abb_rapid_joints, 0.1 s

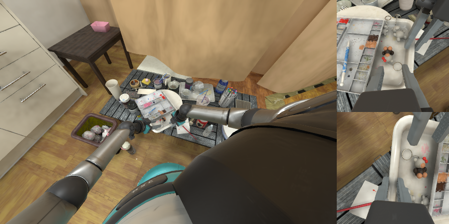R joints 13 42 -50 86 41 -47 -60, 355 -199 88, 26 18 -95, 96 6 28, 15. L joints 26 11 -61 63 62 -35 -47, 385 -110 122, 20 -66 -73, -96 -29 0, 35. Torso joints 13. Head -27 57. Camera 72 -32 749, 48 -24 -84, -45 -89 0
T_ROB_R: MoveAbsJ [13.2,42.1,-50.2,85.5,40.6,-47.2,-60.4], vmax, fine, tool0;
T_ROB_R: g_MoveTo 15.4;
T_ROB_L: MoveAbsJ [26.4,10.6,-61.0,63.3,62.1,-35.0,-47.5], vmax, fine, tool0;
T_ROB_L: g_MoveTo 34.7;
Set_torso [12.8];
Set_head [-26.8,57.4];

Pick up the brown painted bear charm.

T_ROB_R: MoveAbsJ [11.9,43.0,-50.3,87.2,40.4,-47.3,-59.5], vmax, fine, tool0;
T_ROB_R: g_MoveTo 10.8;
T_ROB_L: MoveAbsJ [26.6,9.3,-61.1,61.1,62.1,-34.2,-48.2], vmax, fine, tool0;
